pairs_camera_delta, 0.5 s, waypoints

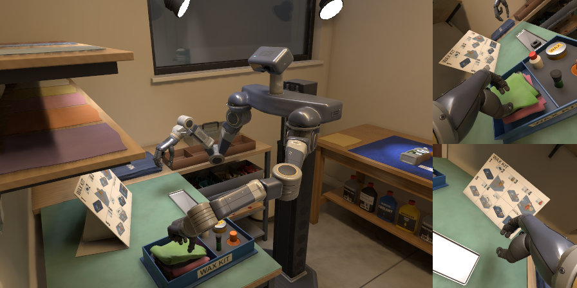R -252 102 1480, -6 99 15, -83 3 -56, 31, tips 15 24 124, 23 69 125, 6 70 126, -10 41 66, -22 39 59. L -99 331 998, -5 88 46, 56 41 -72, 28, tips 15 -25 124, 24 -68 125, 6 -68 125, -10 -40 66, -21 -39 60. Base. Camera 1576, -3 -94 -35

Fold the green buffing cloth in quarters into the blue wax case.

R: position x=+0 y=+0 z=+0 grip=+1 thumb thumb_x=+0 thumb_y=+0 thumb_z=+0 middle middle_x=+0 middle_y=+0 middle_z=-1 ring ring_x=+0 ring_y=+0 ring_z=+0 little little_x=+0 little_y=+0 little_z=+0 | L: position x=-5 y=-26 z=+98 rotation rx=-6.7 ry=-12.2 rz=-10.4 grip=-1 thumb thumb_x=+0 thumb_y=+0 thumb_z=+0 index index_x=+0 index_y=+0 index_z=+0 middle middle_x=+0 middle_y=+0 middle_z=+0 little little_x=+0 little_y=+0 little_z=+0 | base forward=+0 left=+0 turn_left=+0.0
